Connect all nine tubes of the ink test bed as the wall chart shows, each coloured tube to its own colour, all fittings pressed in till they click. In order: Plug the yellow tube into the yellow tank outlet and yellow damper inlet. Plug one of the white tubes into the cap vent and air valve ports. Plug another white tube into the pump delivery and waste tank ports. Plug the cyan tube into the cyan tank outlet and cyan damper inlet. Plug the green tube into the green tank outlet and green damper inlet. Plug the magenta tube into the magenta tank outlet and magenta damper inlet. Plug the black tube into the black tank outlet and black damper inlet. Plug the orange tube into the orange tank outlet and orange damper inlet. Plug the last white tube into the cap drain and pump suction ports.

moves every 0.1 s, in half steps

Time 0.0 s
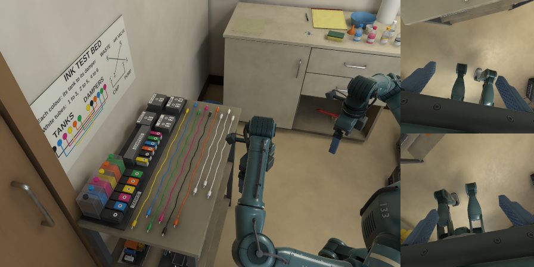C545 R611692432499600500566500575110e661672477 L536696399500600501567499574110e525675332

hold
R500496500 L500496500
R500484500e500484500 L500484500e500484500
R500468500e500468500 L500470500e500468500
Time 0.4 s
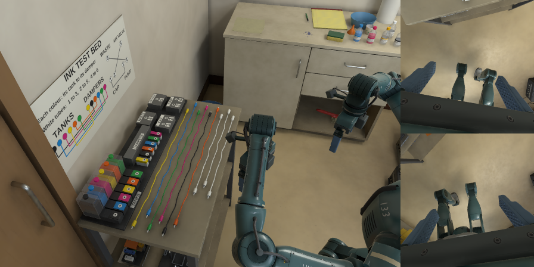C545 R611690433499600500566500575110e661671477 L536693399500600501567499574110e525673332

R500456500e500458500 L500456500e500458500
R500450500e498454499 L500448500e501454503
R500450500e498454499 L500450500e502454501
R500458500e500458500 L500458500e500458500
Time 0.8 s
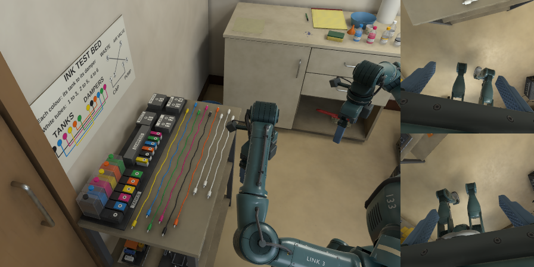C545 R611679432499600500566500575110e661661476 L536683399500600501567499574110e525664332

R500460500e500458500 L500460500e500458500
R500460500e500458500 L500460500e500458500
R500458500e500458500 L500458500e500458500
R500458500e500458500 L500458500e500458500
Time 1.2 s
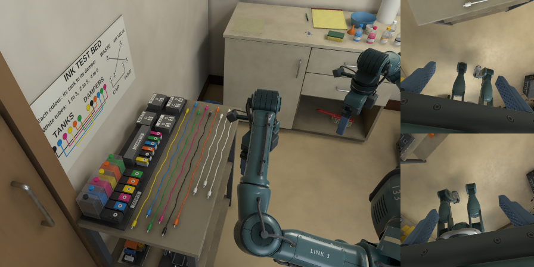C545 R611670432499600500566500575110e661652476 L536673399500600501567499574110e525654332

R500462500e502460501 L500462500e498460499
R500474500e503468502 L500474500e498468496
hold
hold
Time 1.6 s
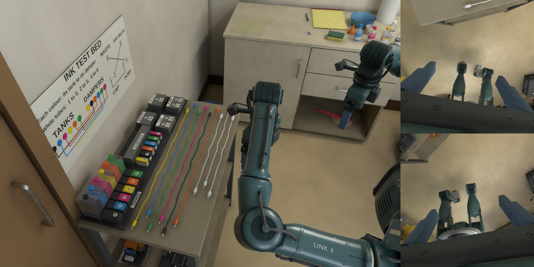C545 R611665432499600500566500575110e661645477 L536669399500600501567499574110e525648332

hold
hold
hold
hold
B504498503
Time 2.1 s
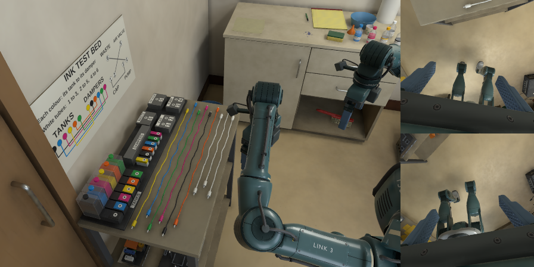C545 R611665432499600500566500575110e661645477 L536669399500600501567499574110e525648332

B512493508
B520488514
B528484519
B535481524
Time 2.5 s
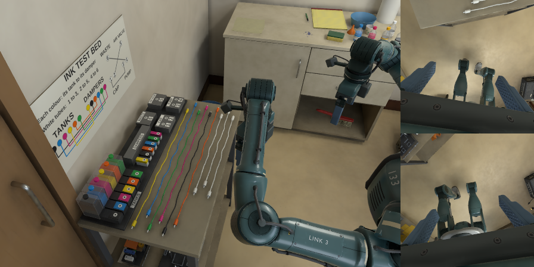C545 R605665440499600500563500577110e653645486 L531669403500600501564499577110e523648336

B542477528
B548474532
B552471535
B555470538
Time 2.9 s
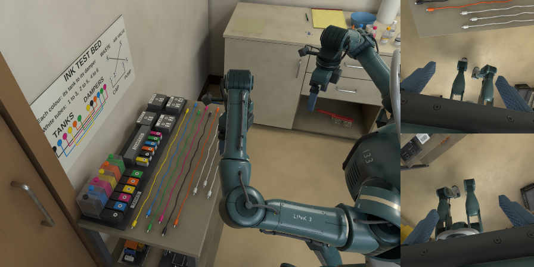C545 R588665457499600500556500583110e632645508 L519669414500600501556499583110e517648346

B559469540
B560468541
B560468541
B559468540
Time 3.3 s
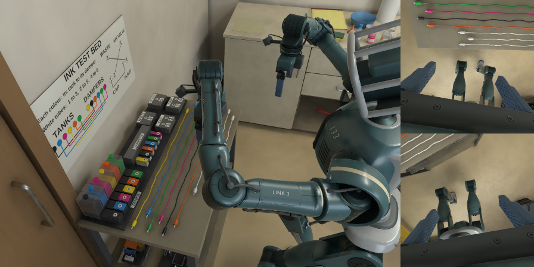C545 R565665477499600500545500589110e602645532 L501669425500600501545499589110e508648358

B556470538
B552472536
B549474533
B543476529
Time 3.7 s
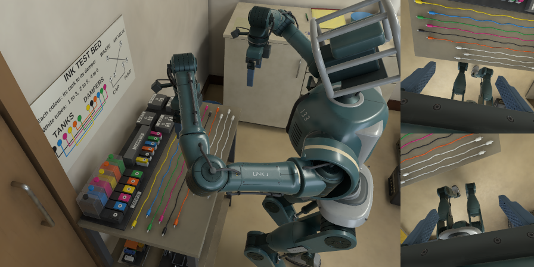C545 R544665490499600500536500593110e573645551 L486669433500600501536499593110e498648367

B537479525
B529483520
B522488515
B514492510
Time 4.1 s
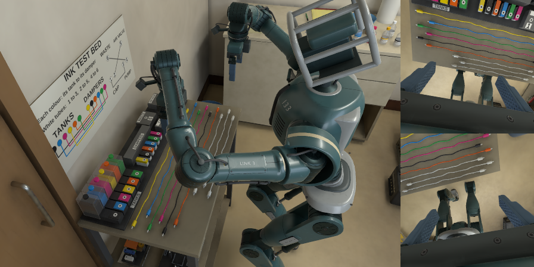C545 R527665500499600500528500596110e555645561 L474669438500600501529499596110e492648372

hold
hold
hold
hold
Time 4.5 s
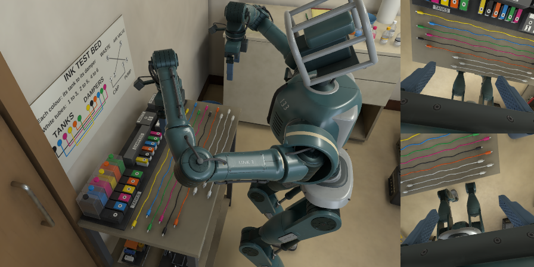C545 R527665500499600500528500596110e553645562 L473669438500600501528499596110e492648373

hold
hold
hold
hold
L497506498497504501500
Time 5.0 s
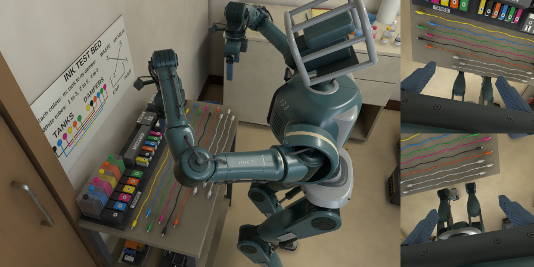C545 R526665500499600500528500596110e553645562 L473669438500600501528499596110e492648373

L493514492494510503500
L487524486490518506500e503498490
L481532477485524505500e505494487
L477540468481532505500e506494485
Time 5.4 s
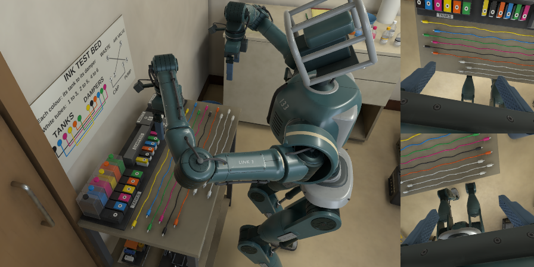C545 R526665500499600500528500596110e553645562 L470674435496600493540508591110e492648372

L474548462476540505500e506494485
L470552452470544504500e507494483
L469556441466548499500e507492483
L472558433464552495500e509492480
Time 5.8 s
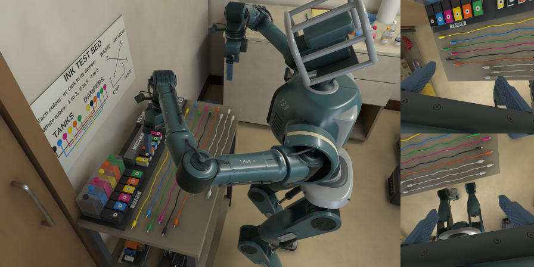C545 R526665500499600500528500596110e553645562 L464686424489596475567526569110e493646368

L473558427462556490500e510494478
L476556422461556484500e509496480
L480552419460556481500e510496478
L487548419462552478500e510496478
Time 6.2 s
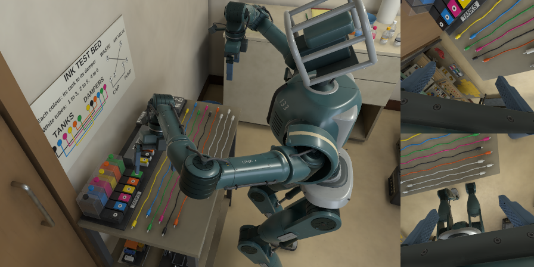C545 R526665500499600500528500596110e553645562 L458698407482587453591533526110e496645364

L490544421464548475500e509496480
L495540425466544471500e509494484
L497532434470538471500e508496486
L500526444475532476500e507498488
